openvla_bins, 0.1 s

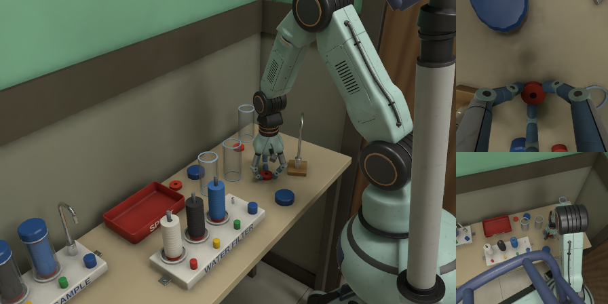R 124 67 1338, 2 84 54, -91 -21 37, 36, tips 0 -24 147, 23 14 147, -23 14 146. Base. Camera 1619, -2 -84 -54

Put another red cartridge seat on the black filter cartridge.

126 118 119 128 128 128 35 128 129 128 127 128 128 129 128 128 128 128 128
